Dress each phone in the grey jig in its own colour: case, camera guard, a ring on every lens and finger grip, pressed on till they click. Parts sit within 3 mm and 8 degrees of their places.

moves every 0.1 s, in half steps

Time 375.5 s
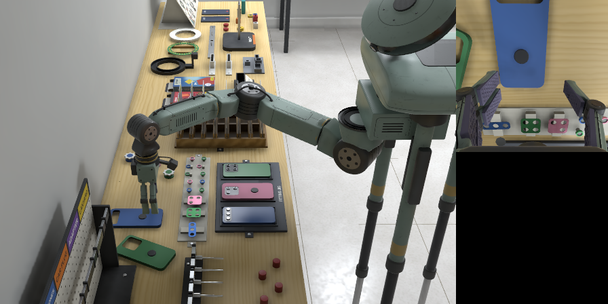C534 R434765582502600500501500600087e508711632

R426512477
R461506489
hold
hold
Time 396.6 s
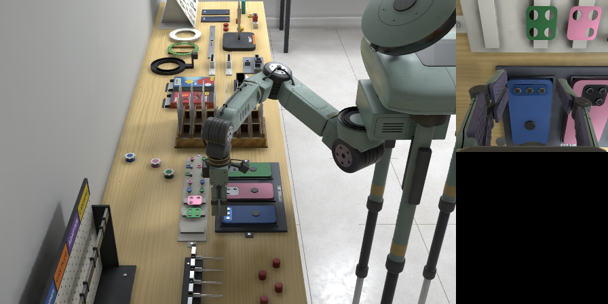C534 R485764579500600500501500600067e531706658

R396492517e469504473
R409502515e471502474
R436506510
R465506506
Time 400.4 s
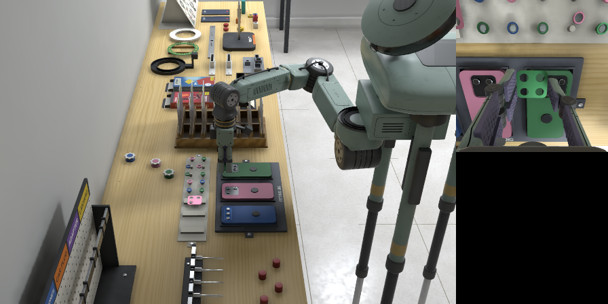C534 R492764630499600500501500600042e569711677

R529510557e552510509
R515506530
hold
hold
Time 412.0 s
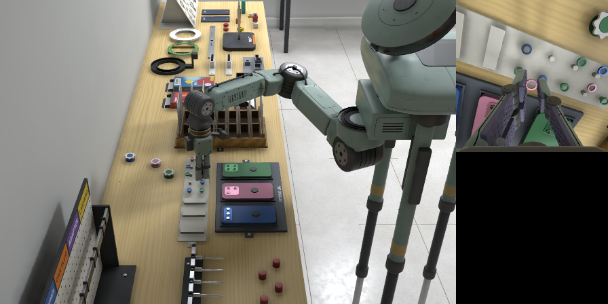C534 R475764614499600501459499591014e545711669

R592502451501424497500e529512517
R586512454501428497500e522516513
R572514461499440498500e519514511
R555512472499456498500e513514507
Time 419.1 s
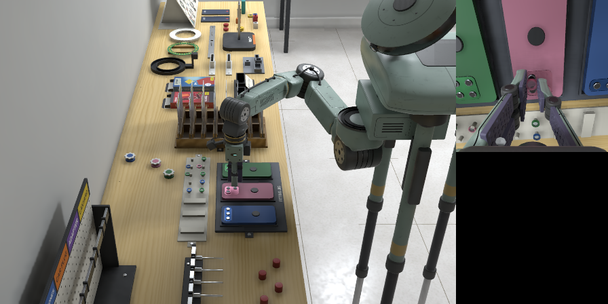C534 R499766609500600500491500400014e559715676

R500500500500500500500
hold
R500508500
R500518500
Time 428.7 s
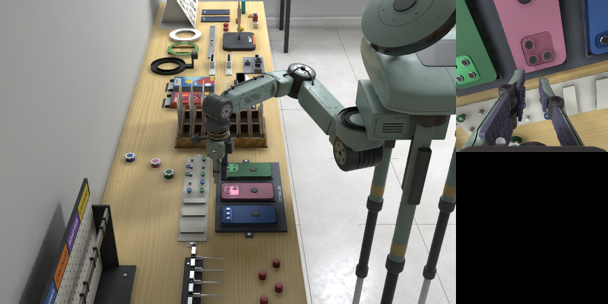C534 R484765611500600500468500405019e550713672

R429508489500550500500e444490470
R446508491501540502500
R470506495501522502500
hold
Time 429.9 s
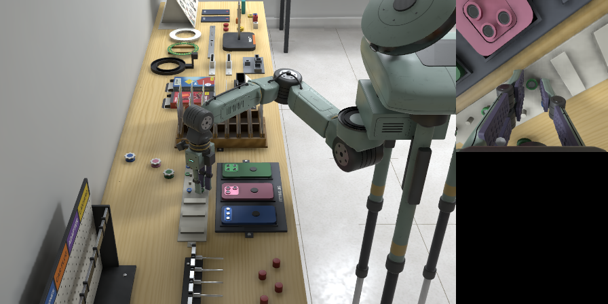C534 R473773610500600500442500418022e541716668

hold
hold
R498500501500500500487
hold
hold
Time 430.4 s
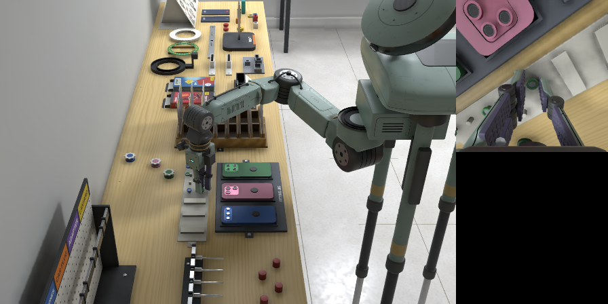C534 R472773610500600500442500418016e541716668

hold
hold
hold
R499500498501500502494
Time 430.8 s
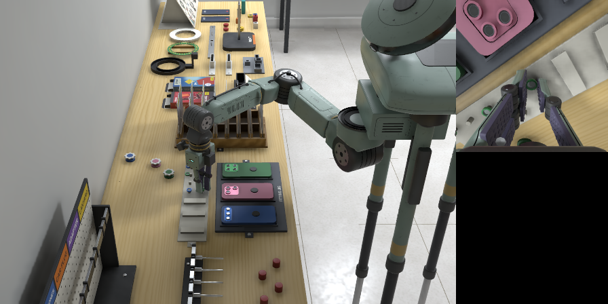C534 R472773610500600500442500418014e541716668

R499500498501500502504
R500488500500500500500
R500468500
R512456514500502500500e519474506
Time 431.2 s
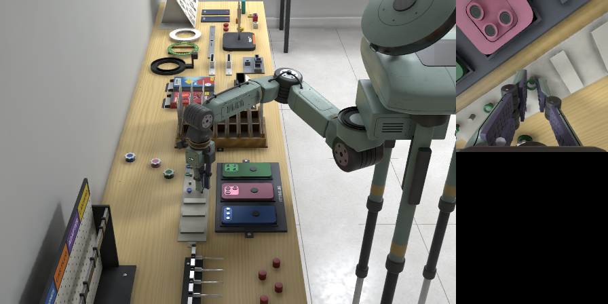C534 R472770610500600500442500418014e542714668

R536460540500506500500e549476522
R559468567500510500500e579486536
R571480583499514498500e597496541
R578496591499516498500e609504539
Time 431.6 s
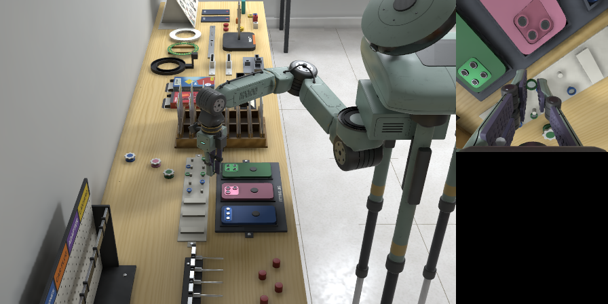C534 R483763622499600500437500422014e556711674

R578508591499514498500e614514534
R569516579499512498500e599512522
R552516563502510499500e576512513
R534512541502506499500e548510507
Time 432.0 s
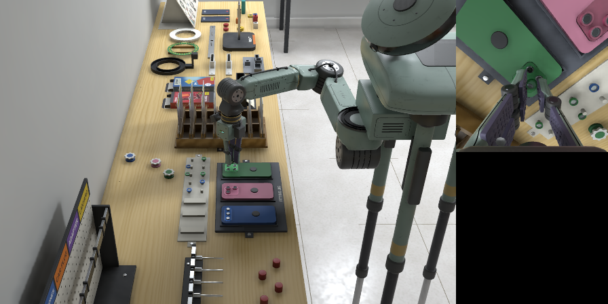C534 R497765638499600500430499429014e578714679

R515504517
hold
hold
hold
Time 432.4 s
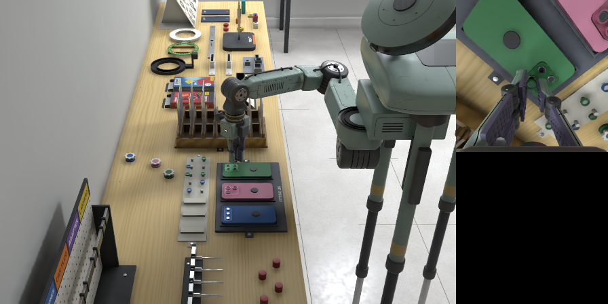C534 R499766640500600500429500429014e580714679

hold
R498514501500502500500
R498526501
R500524500
R500514500
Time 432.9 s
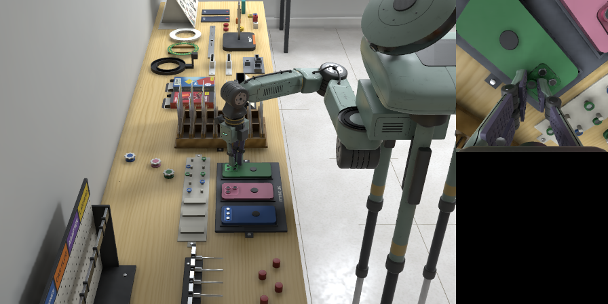C534 R499769640500600500429500430014e580716680

R500514500
R500516500
hold
R498512501
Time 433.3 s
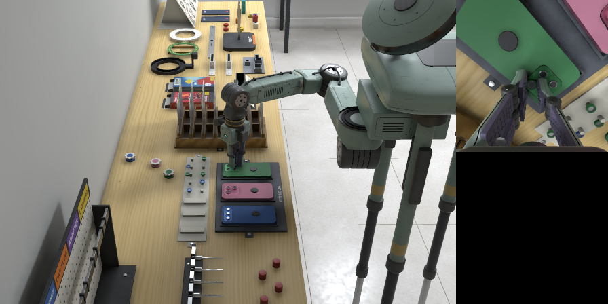C534 R499771640500600500429500430014e580717680

hold
hold
R498508501500500500510
R498502501500500500505
hold
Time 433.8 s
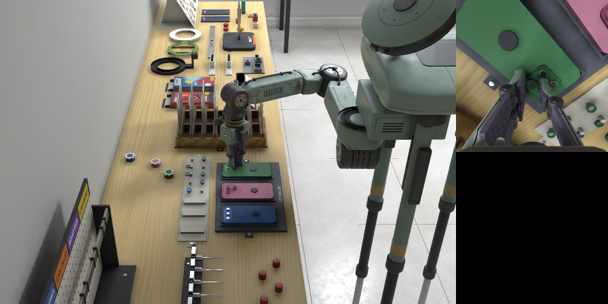C534 R499771641500600500429500430018e580717680

R500498500
R500486500
R495474498500504500500e494478496
R467468488500528500500e461466490
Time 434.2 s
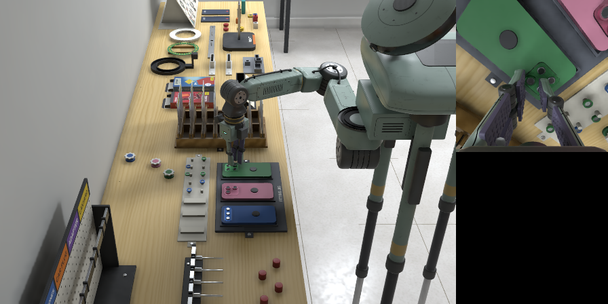C534 R498767640500600500427500432019e580716679

R433470478500558500500e427462483
R405486468500580500500e401468477
R397500465500586500500e396480472
R412510468500576500500e411486471
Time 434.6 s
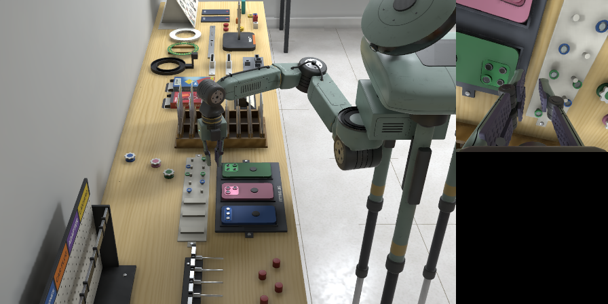C534 R479765634501600500402501481019e562709675

R435512477501558502500
R465508489501532502500
hold
hold
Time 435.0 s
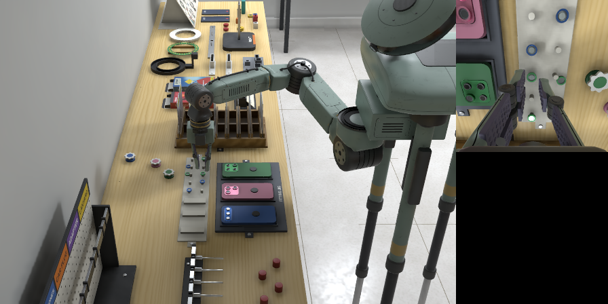C534 R472766632501600500400501501019e553708672

hold
R501516502499498503504
R501532502
R500536500500500500500
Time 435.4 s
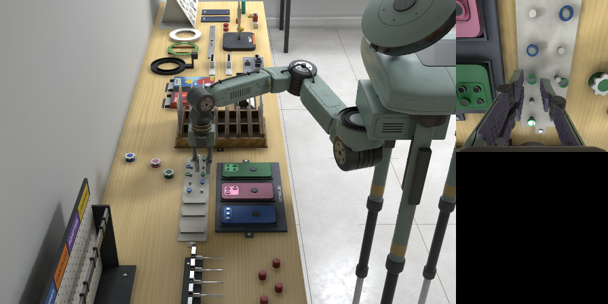C534 R473770632499600500400499500023e554711673

R499526498
hold
hold
hold
R500500500500500500487
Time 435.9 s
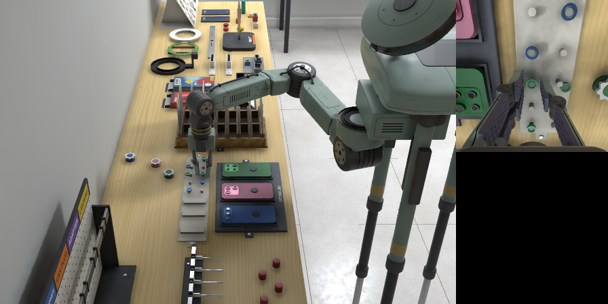C534 R473773632500600500400500500023e553712673

hold
hold
hold
R500500500500500500493
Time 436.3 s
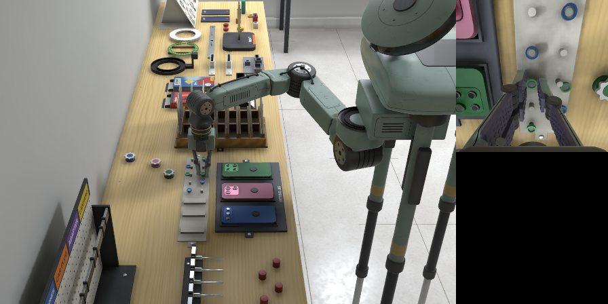C534 R473773632500600500400500500015e553712673

hold
hold
hold
R500490500
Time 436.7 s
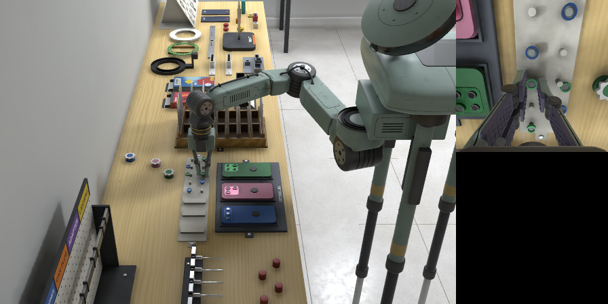C534 R473773632500600500400500500014e553712673

R502468499e504482498
R519458502500514500500e519470502
R549462509500538500500e548468511
R581476513500562500500e577474519
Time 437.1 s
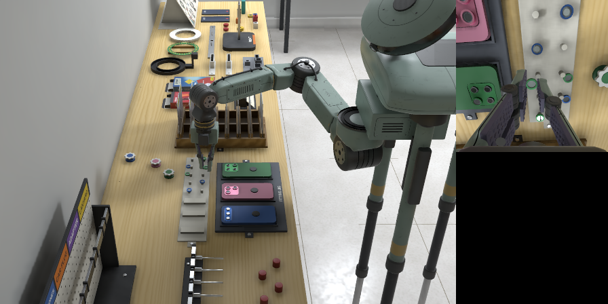C534 R477766632499600500401499512014e558707674

R599490515499576498500e596478521
R598502513499574498500e593482515
R580508511499560498500e580488511
R550510506499538498500e549490504
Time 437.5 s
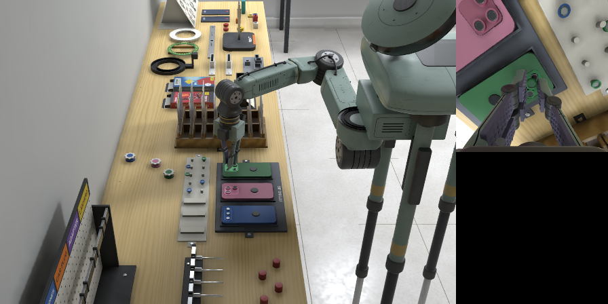C534 R496765635499600501419499558014e576704677

R521508503499518498500
R504502500
hold
hold
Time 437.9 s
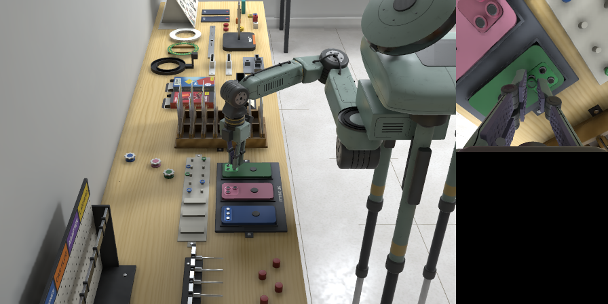C534 R499766635500600500423500564014e579703677

R501510502
R501520502
R500520500
R499514498
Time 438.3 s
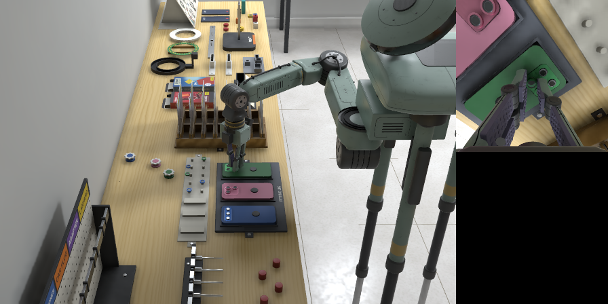C534 R499769635500600500423500564014e579704677

R500508500
R500504500
hold
hold
R500502500500500500510
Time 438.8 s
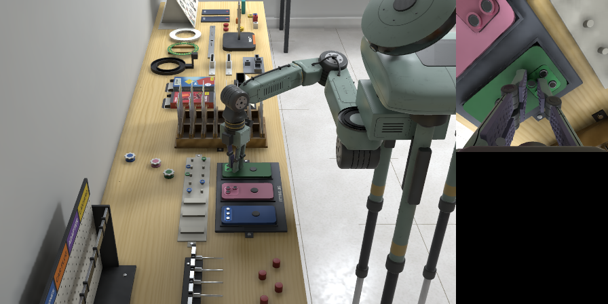C534 R499770635500600500423500564014e579705677

R500502500500500500505
hold
hold
R498498501
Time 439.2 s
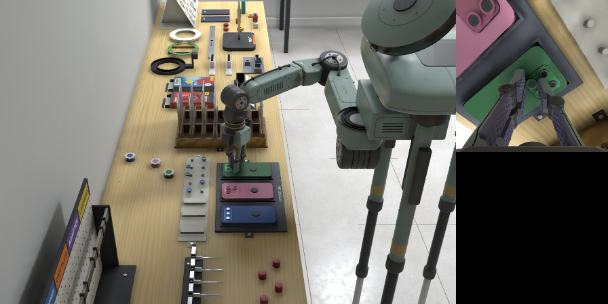C534 R499770635500600500423500564019e579705677

R498492501
R506490495
R518494486
R519502484
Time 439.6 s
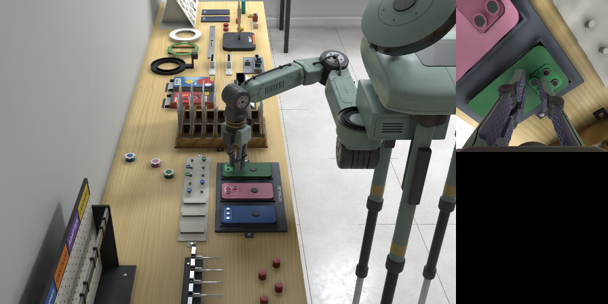C534 R500769635500600500423500564019e580704677

R509506491
R503510496
R500514500
R500514500
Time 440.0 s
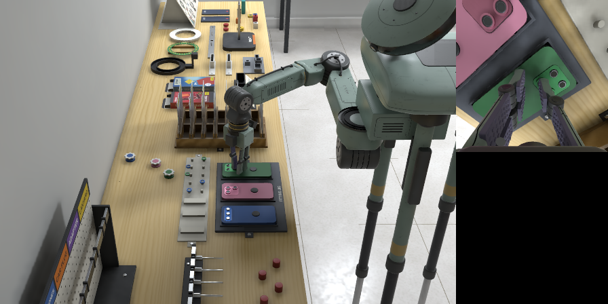C534 R502770633499600501423499564019e580705678

hold
hold
R502494499e504494500
R497478504497504499500e502484495
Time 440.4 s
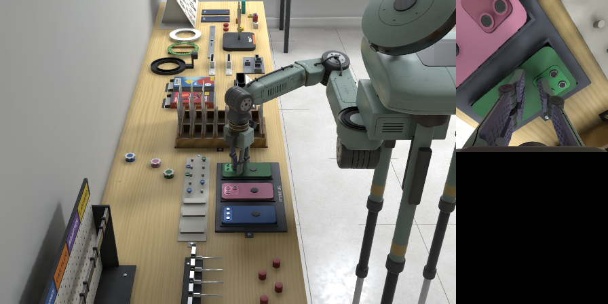C534 R502770633499600501423499564019e580705677

R474468520499522498500
R451468536499544498500
R429480550500560500500
R417490558500572500500e449484488
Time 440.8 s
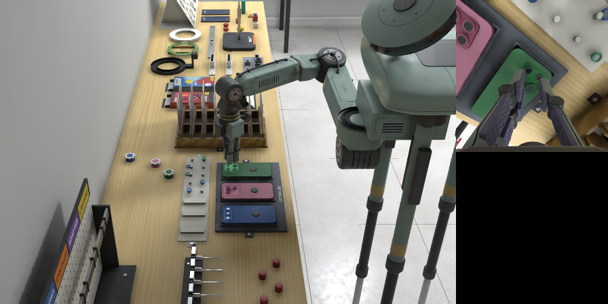C534 R495764638500600500439500579019e575701676

R414502560500574500500e444486486
R416512560501572502500
R431516549501560502500
R449514537501544502500
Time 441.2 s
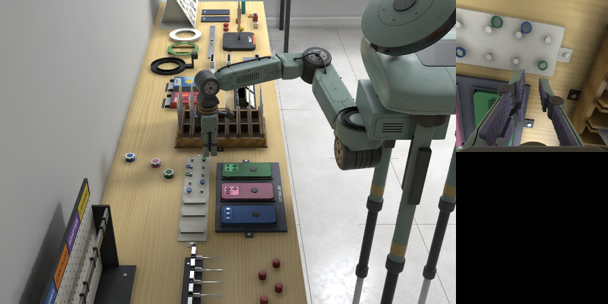C534 R476765651501600499490501599019e564700674

R472508521501524502500
hold
hold
hold
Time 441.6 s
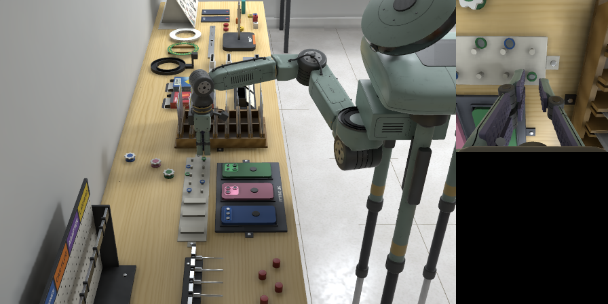C534 R473766654500600499500501600019e561701673

R499518498502500499503
R499534498e496510502
R500536500e496510502
R499524503
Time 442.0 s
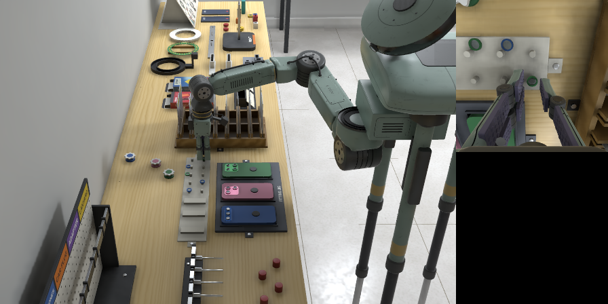C534 R473771654500600500501500600022e561703673

R500512500
hold
hold
hold
R500500500500500500487
